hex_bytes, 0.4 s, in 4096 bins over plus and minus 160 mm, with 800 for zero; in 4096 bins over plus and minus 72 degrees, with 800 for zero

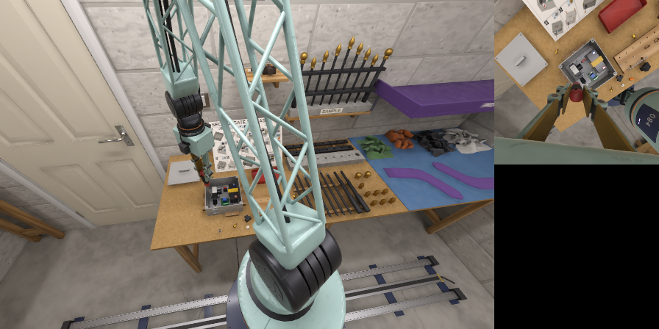R -188 601 506, 0 100 1, 80 0 -59, 32. Base. Head -51 47. Camera 1652, 0 73 68, 100 0 0

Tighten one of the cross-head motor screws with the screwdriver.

8007FE83F7FC7F89CCFF8800800800800800
